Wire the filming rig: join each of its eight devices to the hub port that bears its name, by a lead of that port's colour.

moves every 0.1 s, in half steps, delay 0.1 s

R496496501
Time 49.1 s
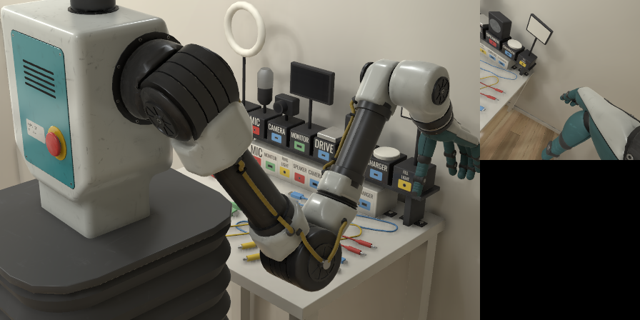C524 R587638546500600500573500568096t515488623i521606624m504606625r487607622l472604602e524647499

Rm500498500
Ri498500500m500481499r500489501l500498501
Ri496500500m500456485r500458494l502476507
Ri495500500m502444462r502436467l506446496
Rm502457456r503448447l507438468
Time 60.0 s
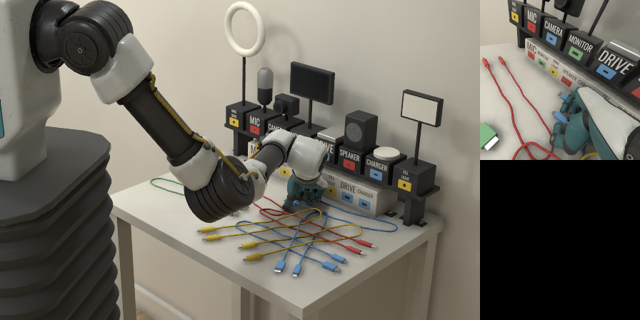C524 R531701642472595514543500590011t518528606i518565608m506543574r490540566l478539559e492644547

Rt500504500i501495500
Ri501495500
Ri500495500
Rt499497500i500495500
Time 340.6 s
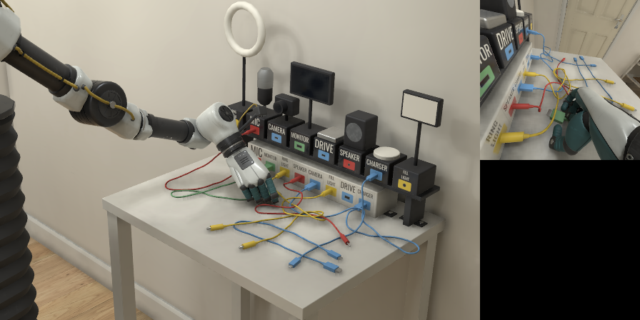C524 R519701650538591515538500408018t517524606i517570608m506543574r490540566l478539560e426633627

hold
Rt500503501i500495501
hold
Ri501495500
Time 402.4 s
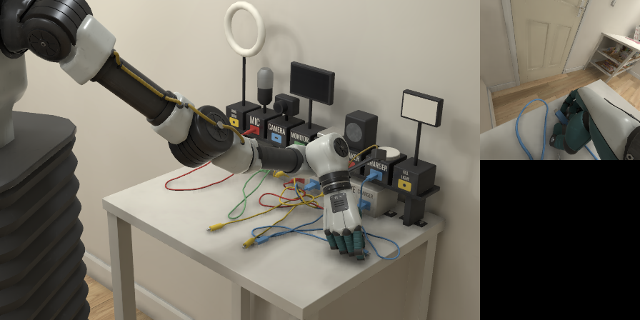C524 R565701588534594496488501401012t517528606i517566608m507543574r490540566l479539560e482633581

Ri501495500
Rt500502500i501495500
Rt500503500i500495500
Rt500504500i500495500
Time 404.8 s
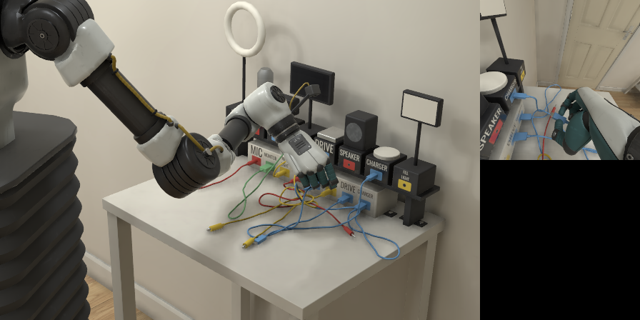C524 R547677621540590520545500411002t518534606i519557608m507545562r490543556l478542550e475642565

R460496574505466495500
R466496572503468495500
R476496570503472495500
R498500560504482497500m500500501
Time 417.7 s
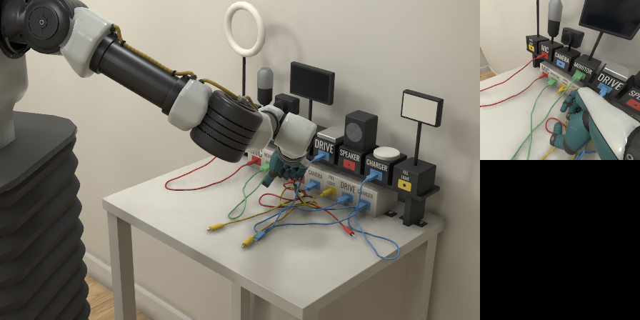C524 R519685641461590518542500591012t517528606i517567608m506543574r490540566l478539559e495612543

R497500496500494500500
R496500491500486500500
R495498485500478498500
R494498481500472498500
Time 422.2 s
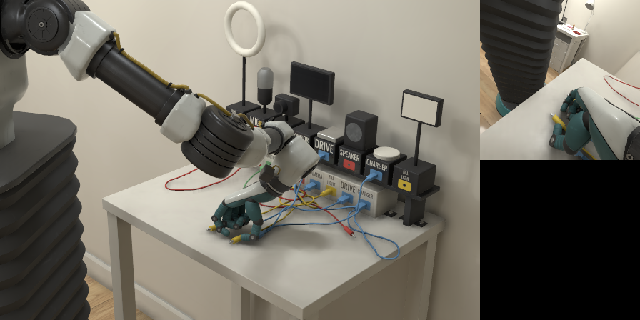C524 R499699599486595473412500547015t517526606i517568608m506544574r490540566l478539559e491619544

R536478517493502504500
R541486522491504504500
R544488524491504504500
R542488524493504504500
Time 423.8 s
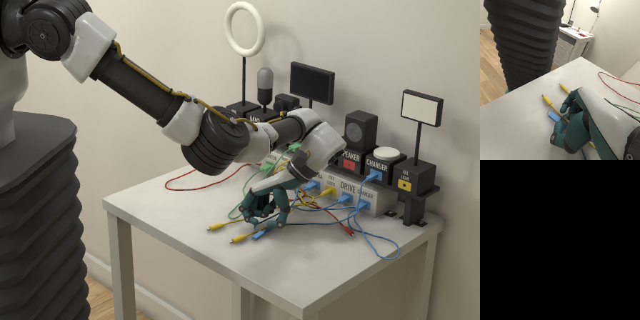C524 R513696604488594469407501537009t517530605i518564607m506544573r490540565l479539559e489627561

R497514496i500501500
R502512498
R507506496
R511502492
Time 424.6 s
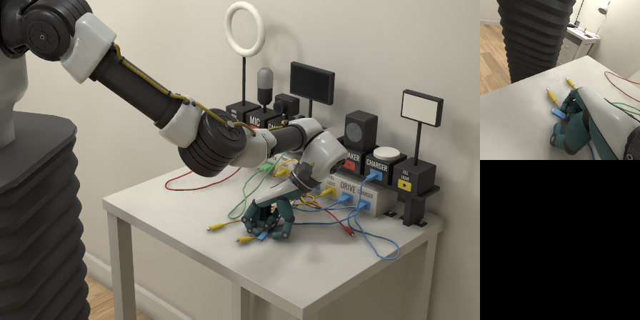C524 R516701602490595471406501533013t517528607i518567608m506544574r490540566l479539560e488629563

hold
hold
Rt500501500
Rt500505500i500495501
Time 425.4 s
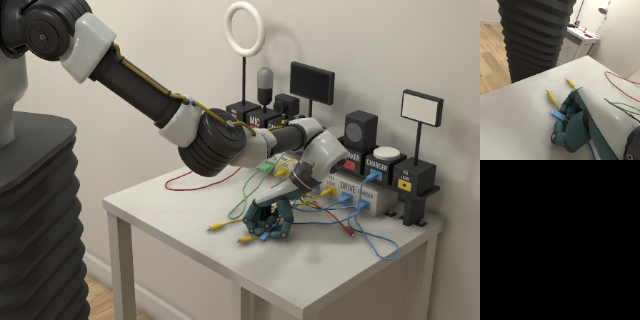C524 R516701602491595471406501533006t517532607i518563608m506543574r490540566l479539560e488628563

Rt500496500i500495500
Ri500495500
Ri500495500
Rt500499500i501495500
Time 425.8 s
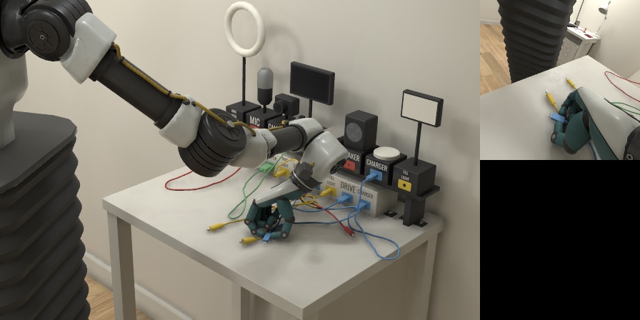C524 R516701602491595471406501533006t517530607i518558608m506543574r490540566l479539560e488628563

Ri501495500
Ri501495500
Rt501507498i501495497r500500499l500500499
Rt502518492i503486490m500500497r500500497l500500497
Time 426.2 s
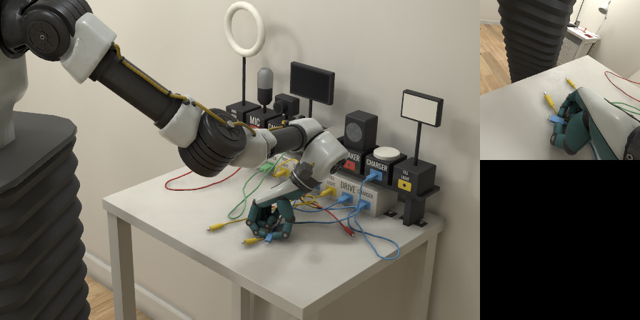C524 R516701602491595471406501533005t517528607i519553608m506543574r490540566l479539560e488629563

Rt503526485i505479482
R498490500t503527482i506476479m500500497r500500497
R496480501t503527481i506475479m500500497r500500497l501501498
R496468501t503527480i507474478m500500497l501501498
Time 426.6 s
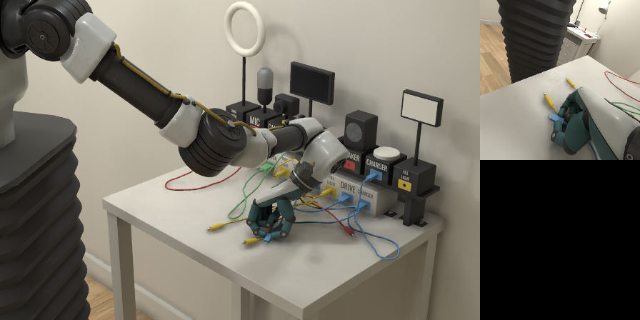C524 R516700602491595471406501533002t519532608i519554609m506544571r490540563l479539557e488628563

R496458501t502527480m500500497r500500497l501501498
R498464498i507473477m500500497r500500497l500500498
hold
R496494499500500502500t502527479m500500497r500501497l500500498
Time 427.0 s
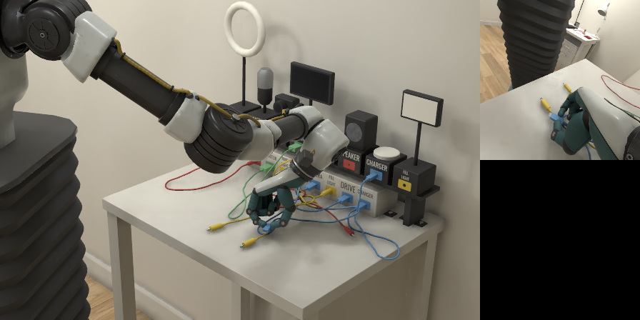C524 R516694602491595471406501533001t519533608i518555610m507544568r490540560l479540554e491624558

hold
Ri507473476m500500497l500501498
R505498495500504500500
R516502487500510500500m500501498r500501499
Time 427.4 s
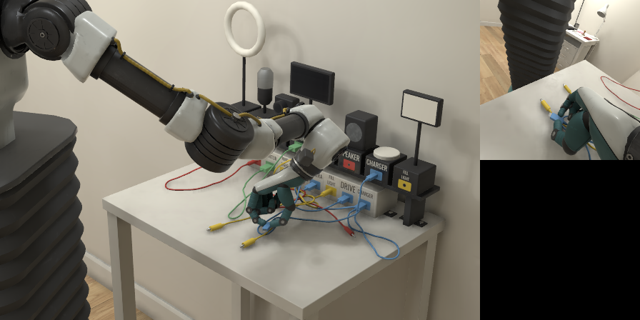C524 R516693602490595471405500533001t519533608i518555610m507544565r490541557l479541552e491624558

R526506478500514498500
R529510474500516498500
R526514476500514500500r499501499l500501499
R519516482500508500500
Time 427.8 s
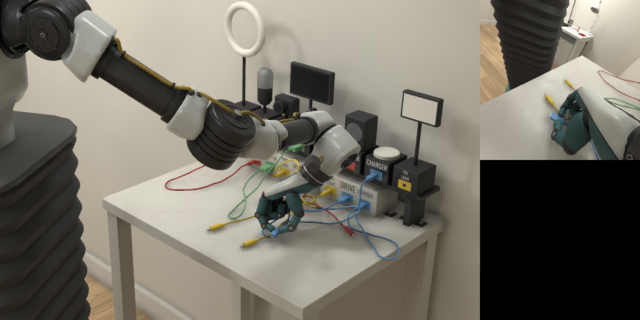C524 R521695598488595472409501541002t519533608i519555610m507545563r490541557l478541552e492622558

R512516487
R508514490
R505510493
hold
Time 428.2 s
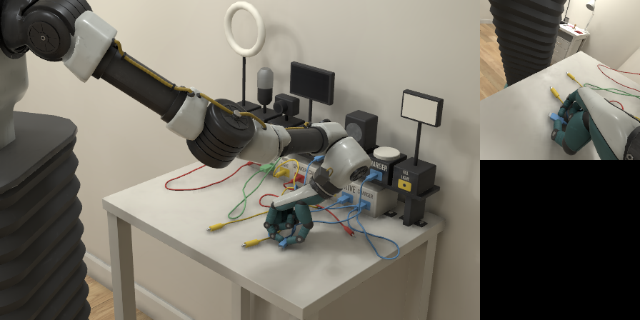C524 R525700594487595472411500545002t519533608i519555610m507545563r490542556l478542551e491624563

hold
Rt502527481i506474478r500501500
Rt501514492i503486491
Rt500499500i500500501r500499500
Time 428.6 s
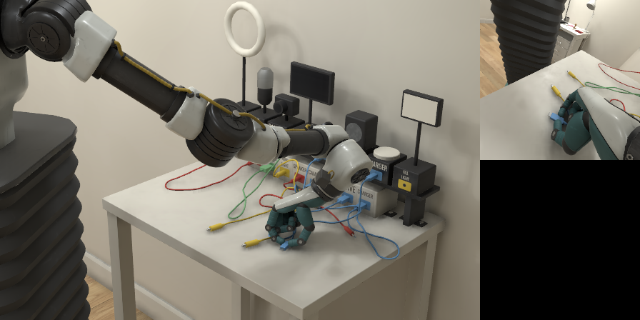C524 R525700594487595472410501544002t519533608i519555610m507545563r490542556l478542551e491624565

Rt500498500i500502500r500499500
Rt500495500i499505500
Rt500492499i499512498m500499503r500499502l500498502
Rt499494499i499511498m500499507r500499506l500499503
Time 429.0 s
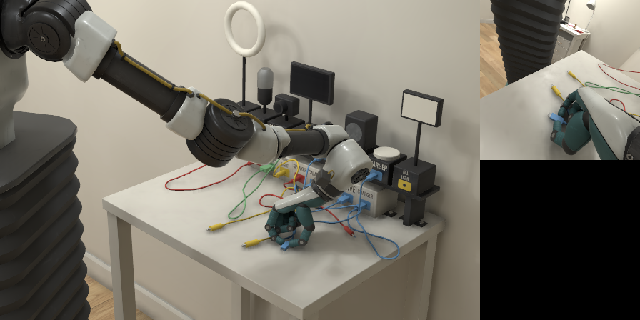C524 R526700594487595472410501544005t519531609i518557610m507545563r490542556l478542551e491624565

Rt499500498i500505498m500498507l500499504
Rt499504499m500500506l501498504
R496500499t499504499i500498500m500500505r500500502l501498504
R496506499r500500502l501499504
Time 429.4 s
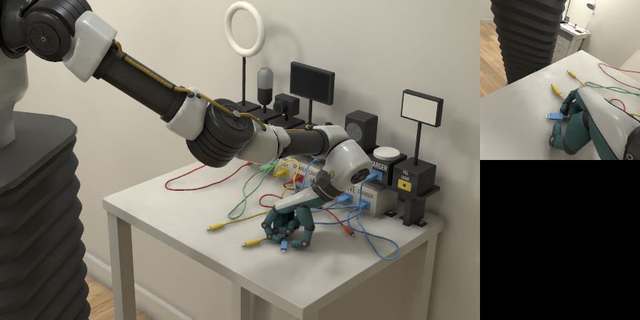C524 R526700594487595472410501544012t518527607i518566608m507543570r490541562l478540555e491624565

R494506501i500499500r500500502l501500503
Rt500501500m500500501r500500502
Rt500503498i501495498
Rt500509497i501491496m500500497r500500499l500500498
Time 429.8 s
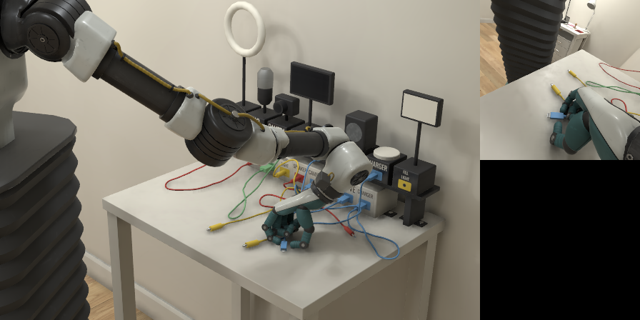C524 R525701594487595472410501544010t518529606i518564608m507543573r490541564l479539559e491625566

Rt500510496i501489495r500500497
Rt500506498i501494498m500500497l501500497
Rt500500501i500500501m500500497r500500497l501501497
Rt499496502i499503502m500500497r500500497
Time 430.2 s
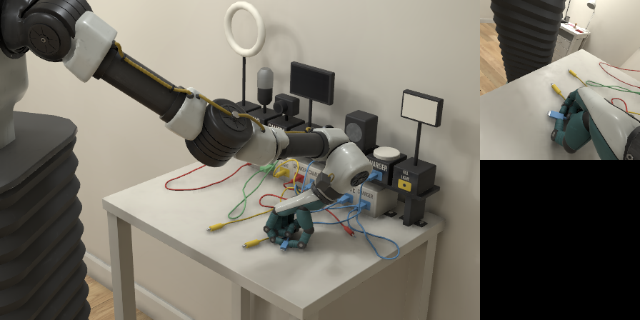C524 R526702594487595472410501544001t518534604i519558605m507543571r490540562l479539557e491625567

Rt500500501i500500501r500501498l500501499
Rt500509497i501492497m500501499r500501500
Rt502518491i504484491m500501499r500501500l500500499
R496498499t502522487i504480487m500501498r500501498l500501498
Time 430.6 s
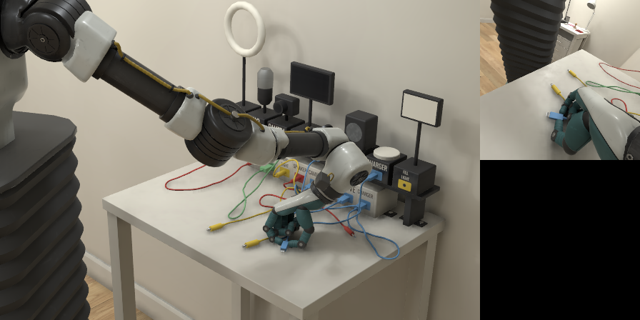C524 R525702594487595472410501544002t518534605i518559606m507543568r490541560l479540555e491625567

R498494498m500500497
R498484498500502500500t503523486i505479487m500500497r500501497l500501498
R496474499500506500500t502521487i504481488m500500497l500501498
R496470499500510500500t502517490i503484491m500500497r500501498
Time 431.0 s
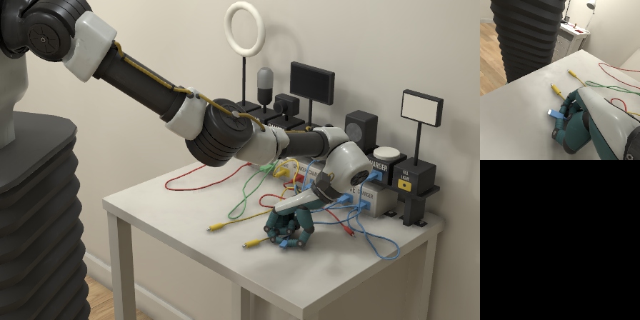C524 R526701594487595472411500545000t518536605i519557606m507544565r490542558l478541553e491625566

R496472499500516500500t501513493i502488494m500501497r499501498l500501498
R496474499500520500500t501510494i502490495
R496474503498520500500m500501500
R496474511498524502500
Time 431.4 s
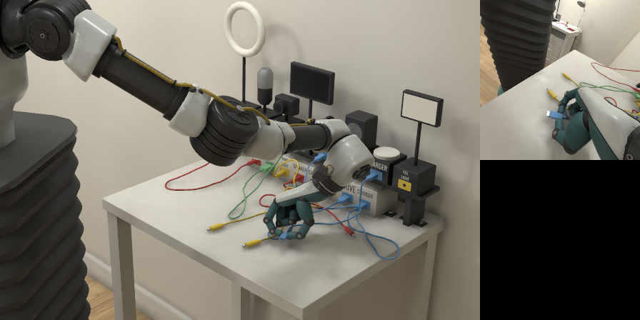C524 R525696594484595474416501554000t518536606i523557607m507545561r490543555l478542550e494620557

R493472524500528502500
R487472544500530500500
R483474559500532500500
R483474567498534502500t502511494l500499501
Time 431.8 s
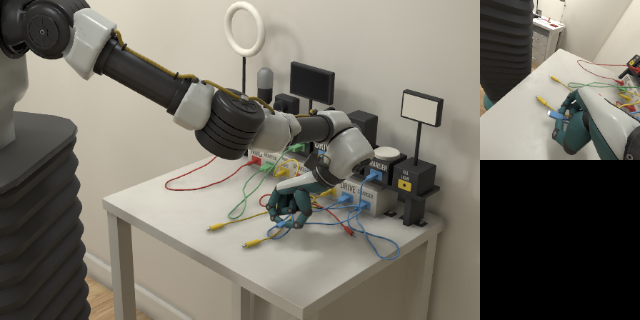C524 R524691599478595476428501569001t518535605i519557607m507545562r489543555l478543550e496615552

R484474569498536502500
R484474569500536502500
R483474565500534500500
R483474567500534502500
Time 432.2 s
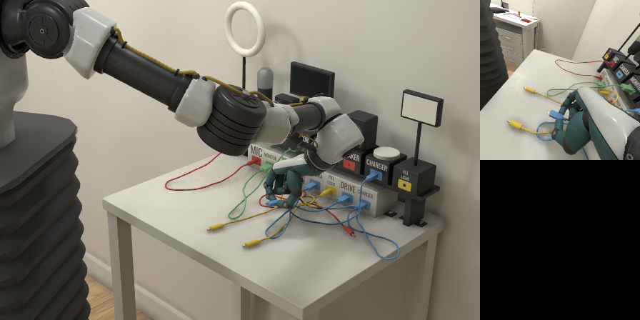C524 R521686614471594482448500585001t518535605i519557607m507545562r489543555l477542551e497613551

R483474567500534502500
R483474567500536502500
R483476565500536502500
R485478558500536500500
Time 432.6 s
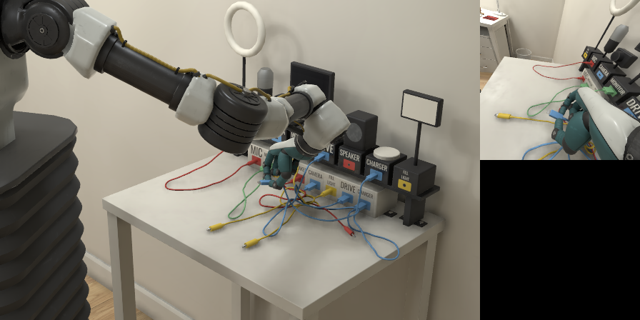C524 R517681628466594489471500596001t519535605i519557607m507545562r489543555l477542551e497612551

R486482550500534500500
R488486541500534502500
R490488533500536502500
R493492524500536502500
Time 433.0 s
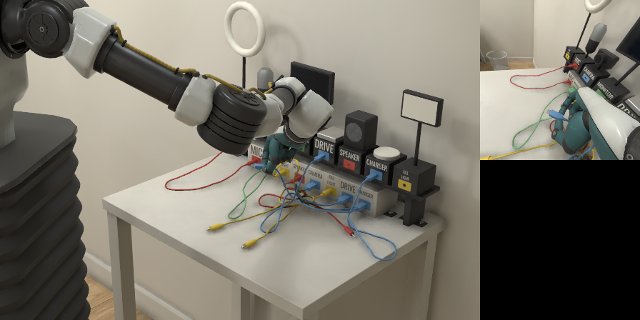C524 R515678640464593498496500600001t519535605i519557607m507545562r489543555l477542551e497612550

R493494516500534502500
R495496513502534502500
R494498511502534502500
R494498511500534502500
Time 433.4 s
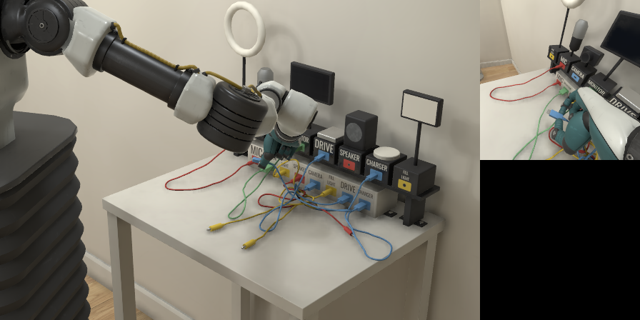C524 R514677644463593508522500598001t519535605i519557607m507545562r489543555l477542551e497609546

R494496511500536502500
R492496512500536502500
R492498512502534502500
R495498513502534502500
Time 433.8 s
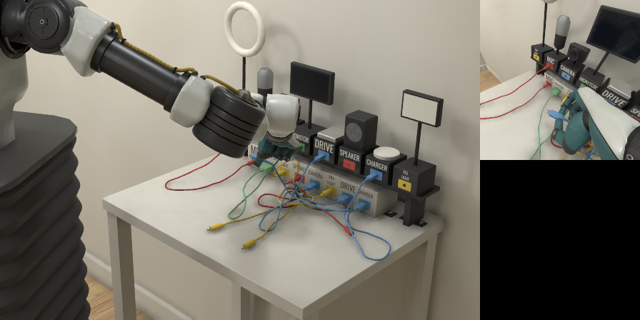C524 R513677647465592518546500589001t519535605i519557607m507545562r489543555l477542551e495611542

R495498513500536502500
R495498513502536502500
R495498513502534502500
R494496511502534500500
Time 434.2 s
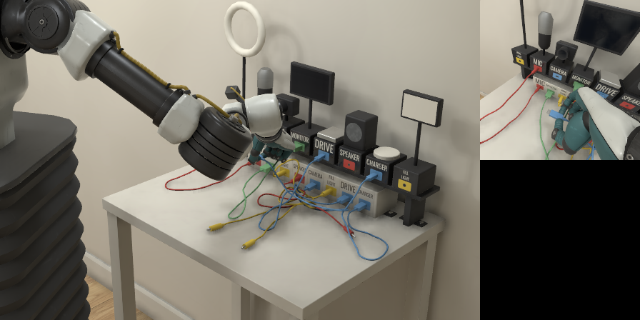C524 R513677650470591528567500574001t519535605i519557607m507545562r489543555l477542551e489621541

R495496513502536500500
R495498513502534502500
R493498514502534502500
R493498514500534500500
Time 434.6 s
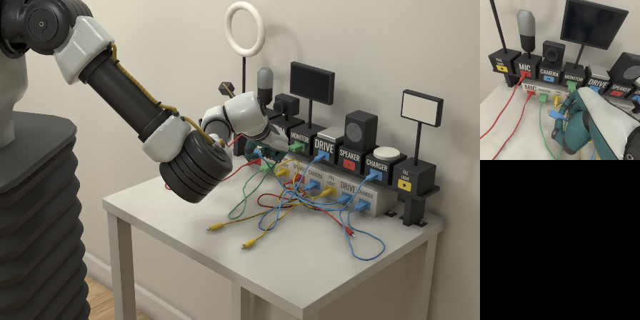C524 R512677653477590536584499555001t519535605i519557607m507545562r489543555l477542551e481632543

R493498514500534500500
R495498513502534500500t501513493i502489493m500500501
R495498513502534500500t501511494i502490494
R495498513502534500500
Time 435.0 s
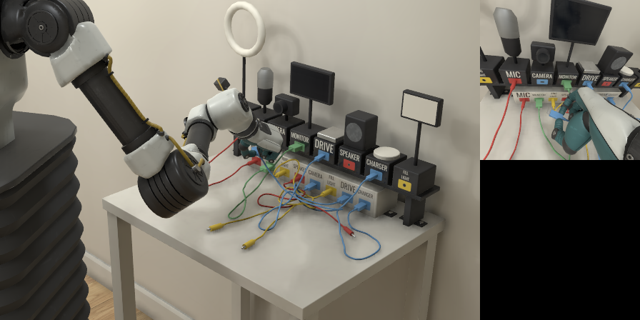C524 R512677656487590542595499532001t519535605i519557607m507545562r489543555l477542551e470644550

R495498513502536500500
R495498513502534500500
R495498513502534500500t501512493i501488493
R495498513502534500500t501511494i500490494
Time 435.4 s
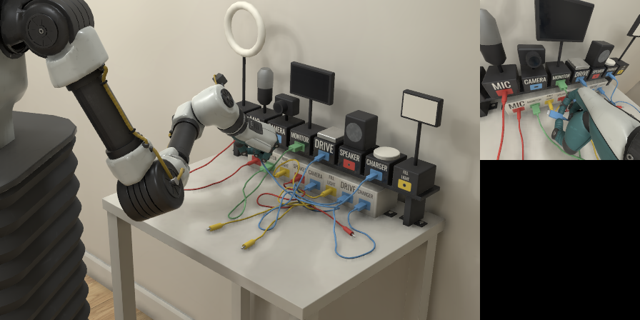C524 R511677659498589545600499507001t519535605i520557607m507545563r489543555l477542551e459651560

R493498514502534500500
R493498514502534500500
R493498514502536500500
R494498511502536500500
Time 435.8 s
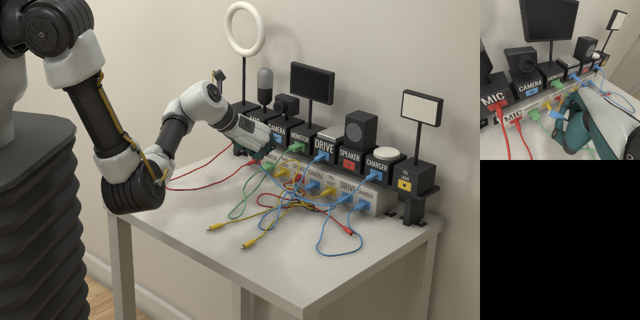C524 R511677661509588546598499482001t518535605i519557607m507545563r489543555l477542551e450655572

R495496513502534500500
R495496513502534500500
R495498513502534498500
R495498513502534498500
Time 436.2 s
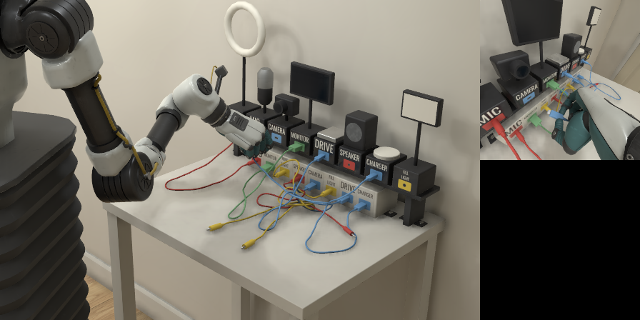C524 R511677664521587544590500457001t518535605i519557607m507545563r489543555l477542551e444655583

R495496513502534500500
R497496517502534500500
R504498522502528498500
R519500531500518498500
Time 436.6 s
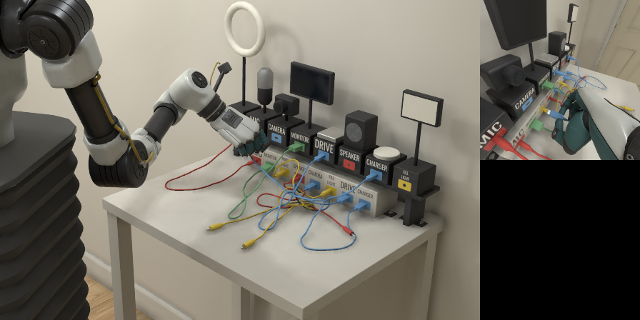C524 R510677667532587538577500436001t518535605i519557607m507545563r489543555l477542551e441652594

R530500535
R531498532
R523496524
R511496512
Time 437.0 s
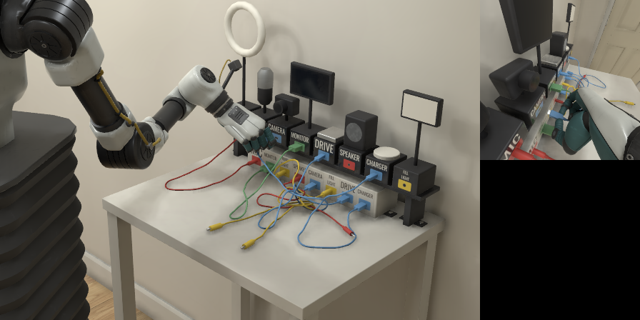C524 R516678674536587535571499430001t518535605i519557607m507545563r489543555l477542551e444647604

R500496502
hold
hold
R498498498497502505500
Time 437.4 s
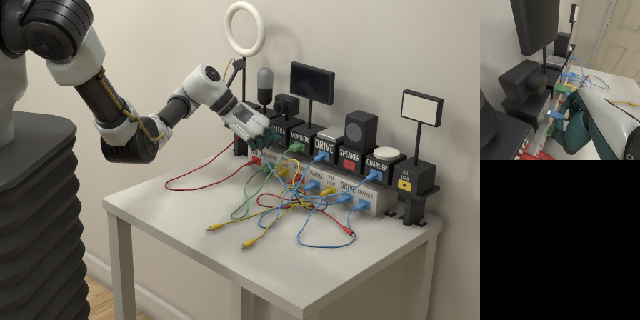C524 R518678676536586535571499430001t518535605i519557607m507545563r489543555l477542551e445646606

R500498500493504507500
R502498500491506508500
R502500500491506508500
R500498500493506507500
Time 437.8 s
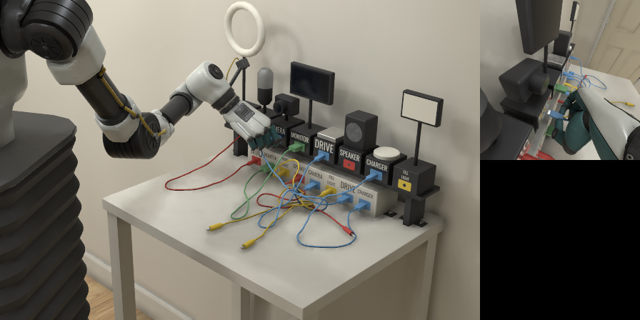C524 R518679675533589531570499428001t518535605i519557607m507545563r489543555l477542551e446644609

R500496502493504507500
R502496502
R503494504
R503490505
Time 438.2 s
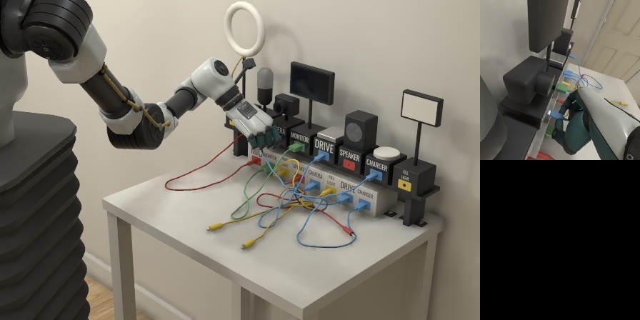C524 R519679676529592526567499426001t518535605i519557607m507545563r489543555l477542551e448641612

R504488507t502513493i503488493
R503490505t503515491i503485491
Rt504518490i504483489
R501492504t504520488i504481487
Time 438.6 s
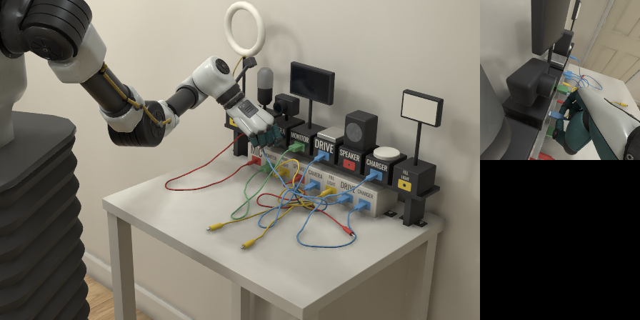C524 R519678676529592526567499426001t517536605i518557607m507545563r489543555l477542551e448640613

Rt504522486i505480485
Rt504523484i505479484
R500492502502506500500t504524484i505477484
R498492500500510500500t505524484
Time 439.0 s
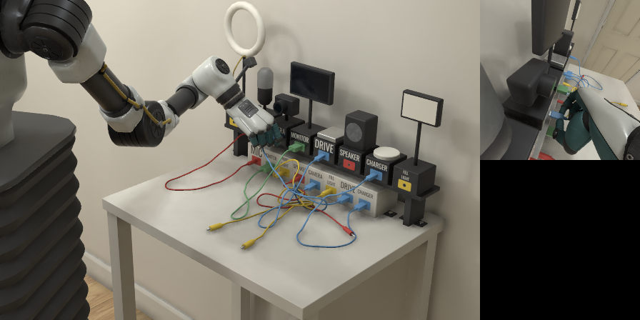C524 R519678676529592526567499426000t517536605i519557607m507545563r489543555l477542551e448640613

R498492502
R501492504
R503492505
R506492509
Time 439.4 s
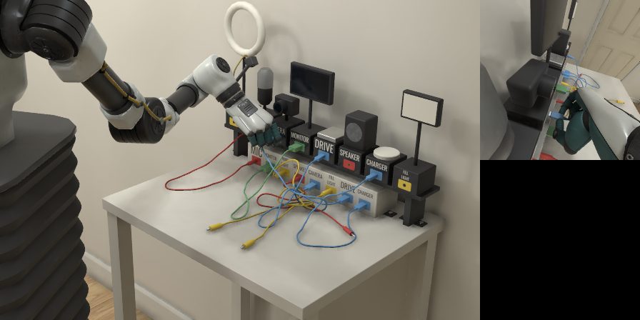C524 R519678676530592524564499423000t517536606i519557607m507545563r489543555l477542551e448638615

R506490511
R507490513
R507490513
hold
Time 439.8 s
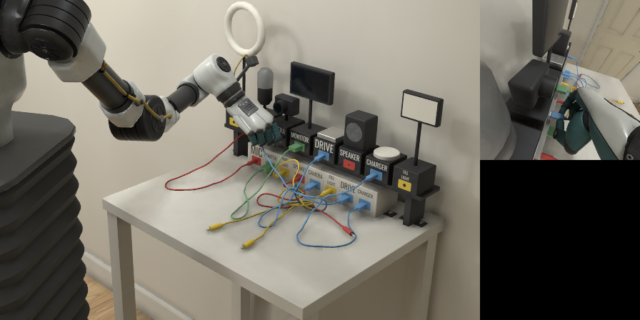C524 R519678677530593524564499423000t516537606i518557607m507545563r489543555l477542551e448637616

hold
R502492508510500500500
R501492504518500500500
R500492502523500501500
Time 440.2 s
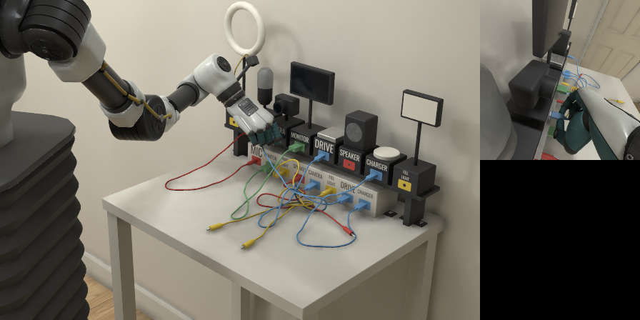C524 R519678677530592526564501423000t516537606i518557607m507545563r489543555l477542551e448638615

R501490504521498502500
R501490506515498501500
R504490509
R505490513
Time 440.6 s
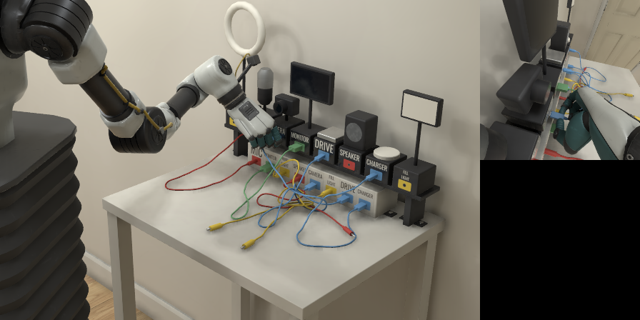C524 R519678677528588538564512424000t516537606i518557608m507545563r489543555l477542551e449642610

R507488515502500498500
hold
hold
hold
